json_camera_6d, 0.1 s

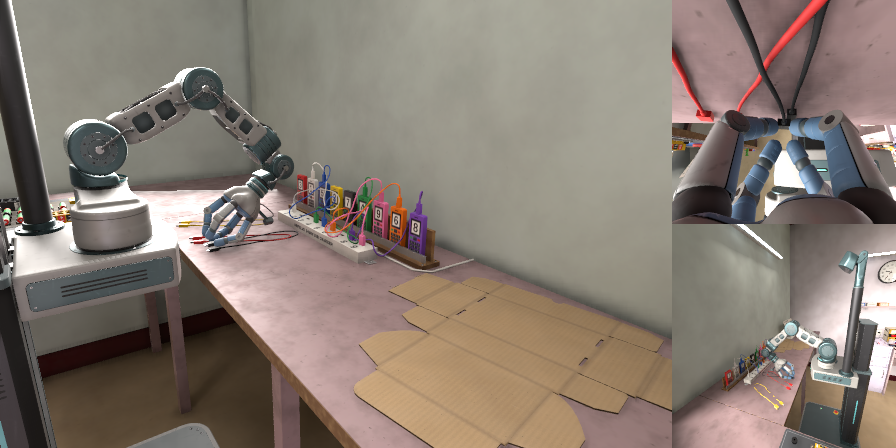R -326 31 1164, -63 74 -23, 4 -26 -96, 21, tips 0 -23 157, 22 0 156, 0 18 156, -18 0 156. Base. Camera 416, 1 -95 -30
{"arm": {"position": [-0.326, 0.031, 1.164], "rotation": [0.775, 0.617, -0.138, 0.038, -0.264, -0.964], "gripper": 0.021, "thumb": [0.000, -0.023, 0.157], "index": [0.022, 0.000, 0.156], "middle": [0.000, 0.018, 0.156], "ring": [-0.018, 0.000, 0.156]}, "base": [0.000, 0.000, 0.000]}

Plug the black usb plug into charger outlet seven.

{"arm": {"position": [-0.321, 0.040, 1.159], "rotation": [0.775, 0.617, -0.141, 0.036, -0.264, -0.964], "gripper": 0.020, "thumb": [0.000, -0.022, 0.156], "index": [0.020, 0.000, 0.155], "middle": [0.000, 0.018, 0.155], "ring": [-0.017, 0.000, 0.156]}, "base": [0.000, 0.000, 0.000]}
